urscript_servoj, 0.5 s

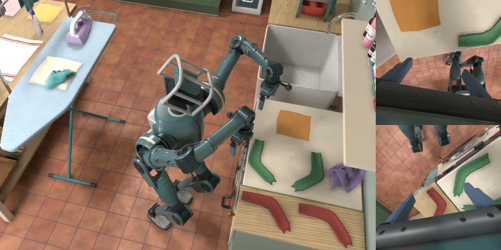R joints 132 8 -92 86 -49 96 -101, 350 35 1105, 0 0 -100, 0 100 0, 110. L joints 14 118 13 115 127 -101 29, 298 374 1066, 0 0 -100, 0 -100 0, 110. Torso joints 284. Base. Camera 739 -856 2458, -37 49 -79, 79 61 0
servoj([2.3062, 0.1438, -1.6121, 1.4990, -0.8477, 1.6842, -1.7586]) # right
rq_move(0) # right
servoj([0.2381, 2.0522, 0.2232, 2.0158, 2.2114, -1.7575, 0.5054]) # left
rq_move(0) # left
set_torso([0.284])
set_base([0.000, 0.000, 0.0000])

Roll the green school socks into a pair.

servoj([2.3072, 0.1433, -1.6112, 1.4964, -0.8465, 1.6858, -1.7592]) # right
servoj([0.2396, 2.0522, 0.2223, 2.0106, 2.2173, -1.7592, 0.5104]) # left
rq_move(83) # left
set_torso([0.283])
